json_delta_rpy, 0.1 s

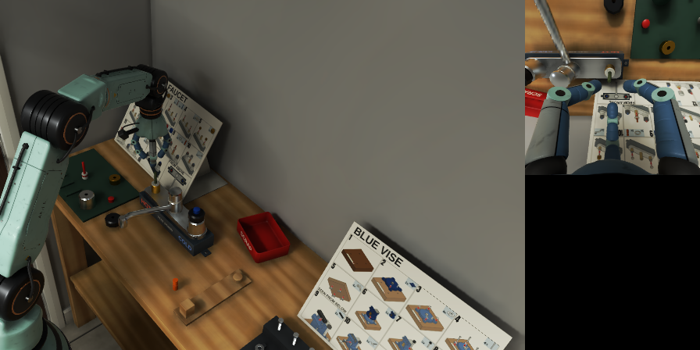R 480 187 191, -1 0 -100, 52 85 -1, 38, tips 0 -27 147, 23 13 147, -23 13 147. Base. Camera -189 -810 1125, 59 50 -63, 71 -70 11

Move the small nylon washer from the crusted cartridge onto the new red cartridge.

{"arm": {"position": {"x": 0.9, "y": -2.0, "z": -9.8}}}
